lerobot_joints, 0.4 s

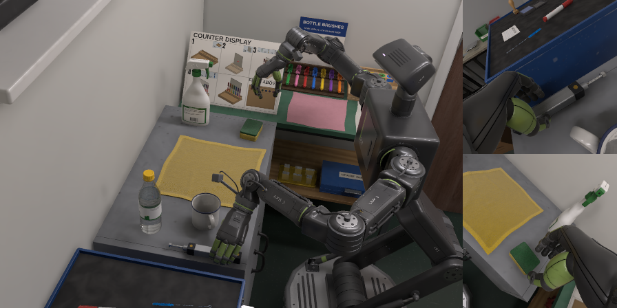R joints 91 69 -58 121 -91 89 -133, 413 -252 174, -10 13 -99, 99 14 -8, 38, tips 15 21 125, 21 73 125, 4 73 125, -12 74 122, -28 76 109. L joints 93 53 -97 99 48 -96 124, 556 367 29, 26 2 -97, -26 -96 -9, 34, tips 16 -26 123, 21 -74 125, 4 -77 125, -12 -79 122, -27 -81 110. Torso joints 364. Camera 558 1366 1171, -2 -78 -62, -100 -3 6
{"right_j1.pos": 90.7, "right_j2.pos": 69.1, "right_j3.pos": -58.4, "right_j4.pos": 120.8, "right_j5.pos": -91.0, "right_j6.pos": 89.2, "right_j7.pos": -133.2, "right_grip.pos": 39, "right_thumb_x.pos": 15.0, "right_thumb_y.pos": 20.7, "right_thumb_z.pos": 124.6, "right_index_x.pos": 21.0, "right_index_y.pos": 73.2, "right_index_z.pos": 125.2, "right_middle_x.pos": 4.1, "right_middle_y.pos": 73.3, "right_middle_z.pos": 125.4, "right_ring_x.pos": -12.4, "right_ring_y.pos": 74.0, "right_ring_z.pos": 121.8, "right_little_x.pos": -27.6, "right_little_y.pos": 75.8, "right_little_z.pos": 109.2, "left_j1.pos": 92.6, "left_j2.pos": 53.5, "left_j3.pos": -96.7, "left_j4.pos": 99.4, "left_j5.pos": 48.1, "left_j6.pos": -96.4, "left_j7.pos": 123.9, "left_grip.pos": 36, "left_thumb_x.pos": 16.0, "left_thumb_y.pos": -26.0, "left_thumb_z.pos": 123.2, "left_index_x.pos": 20.9, "left_index_y.pos": -74.0, "left_index_z.pos": 125.1, "left_middle_x.pos": 4.1, "left_middle_y.pos": -76.6, "left_middle_z.pos": 124.9, "left_ring_x.pos": -12.4, "left_ring_y.pos": -79.5, "left_ring_z.pos": 121.7, "left_little_x.pos": -27.4, "left_little_y.pos": -81.3, "left_little_z.pos": 109.5, "t1.pos": 364.4}

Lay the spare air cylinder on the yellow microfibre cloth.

{"right_j1.pos": 90.6, "right_j2.pos": 68.9, "right_j3.pos": -58.5, "right_j4.pos": 120.6, "right_j5.pos": -91.1, "right_j6.pos": 89.2, "right_j7.pos": -133.2, "right_grip.pos": 39, "right_thumb_x.pos": 15.1, "right_thumb_y.pos": 20.4, "right_thumb_z.pos": 124.6, "right_index_x.pos": 20.9, "right_index_y.pos": 72.9, "right_index_z.pos": 125.3, "right_middle_x.pos": 4.0, "right_middle_y.pos": 73.4, "right_middle_z.pos": 125.5, "right_ring_x.pos": -12.5, "right_ring_y.pos": 73.8, "right_ring_z.pos": 121.8, "right_little_x.pos": -27.5, "right_little_y.pos": 76.3, "right_little_z.pos": 109.7, "left_j1.pos": 90.4, "left_j2.pos": 53.1, "left_j3.pos": -97.1, "left_j4.pos": 98.6, "left_j5.pos": 46.5, "left_j6.pos": -94.7, "left_j7.pos": 125.2, "left_grip.pos": 50, "left_thumb_x.pos": 14.9, "left_thumb_y.pos": -15.3, "left_thumb_z.pos": 124.6, "left_index_x.pos": 20.9, "left_index_y.pos": -78.6, "left_index_z.pos": 125.0, "left_middle_x.pos": 4.1, "left_middle_y.pos": -78.6, "left_middle_z.pos": 124.9, "left_ring_x.pos": -12.4, "left_ring_y.pos": -79.2, "left_ring_z.pos": 121.7, "left_little_x.pos": -27.4, "left_little_y.pos": -81.3, "left_little_z.pos": 109.5, "t1.pos": 364.4}
